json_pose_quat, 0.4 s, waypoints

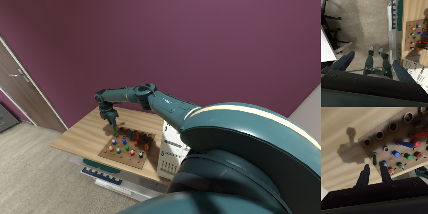R 630 -269 129, 1 0 -100, -99 -11 -1, 29. L 393 139 443, 0 0 -100, 0 -100 0, 110. Base. Head -52 36. Camera 83 -69 625, 50 -64 -59, -79 -62 0
{"right": {"position": [0.630, -0.269, 0.129], "rotation": [0.003, -0.743, 0.669, -0.001], "gripper": 0.029}, "left": {"position": [0.393, 0.139, 0.443], "rotation": [0.000, -1.000, -0.001, -0.001], "gripper": 0.110}, "base": [0.000, 0.000, 0.000], "head": [-0.907, 0.629]}

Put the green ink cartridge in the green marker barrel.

{"right": {"position": [0.629, -0.269, 0.104]}, "left": {"position": [0.393, 0.140, 0.443]}}
